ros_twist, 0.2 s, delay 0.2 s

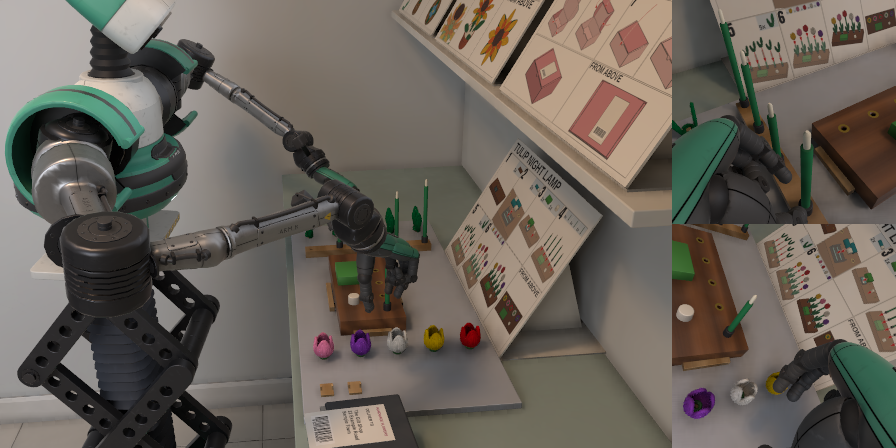R 472 -188 155, 0 0 -100, 61 79 0, 47, tips 15 16 125, 24 77 125, 6 78 126, -10 40 66, -21 39 59. L 388 272 75, -2 -53 -85, -100 5 0, 12, tips 15 -28 124, 15 -66 125, 7 -43 74, -10 -40 66, -21 -39 59. Base. Camera 456 -1187 723, -5 91 -40, 100 4 -2

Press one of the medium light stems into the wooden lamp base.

right_twist: {linear: {x: 0.000, y: 0.000, z: 0.000}, angular: {x: 0.00, y: 0.00, z: 0.00}}
right_gripper: {position: 0.047}
right_thumb: {thumb_x: 0.000, thumb_y: 0.000, thumb_z: 0.000}
right_index: {index_x: 0.000, index_y: 0.000, index_z: 0.000}
right_middle: {middle_x: 0.000, middle_y: 0.000, middle_z: 0.000}
right_ring: {ring_x: 0.000, ring_y: 0.000, ring_z: 0.000}
right_little: {little_x: 0.000, little_y: 0.000, little_z: 0.000}
left_twist: {linear: {x: 0.003, y: -0.015, z: -0.022}, angular: {x: 0.00, y: 0.00, z: 0.00}}
left_gripper: {position: 0.012}
left_thumb: {thumb_x: 0.000, thumb_y: 0.000, thumb_z: 0.000}
left_index: {index_x: 0.000, index_y: 0.000, index_z: 0.000}
left_middle: {middle_x: 0.000, middle_y: 0.000, middle_z: 0.000}
left_ring: {ring_x: 0.000, ring_y: 0.000, ring_z: 0.000}
left_little: {little_x: 0.000, little_y: 0.000, little_z: 0.000}
cmd_vel: {linear: {x: 0.000, y: 0.000}, angular: {z: 0.00}}
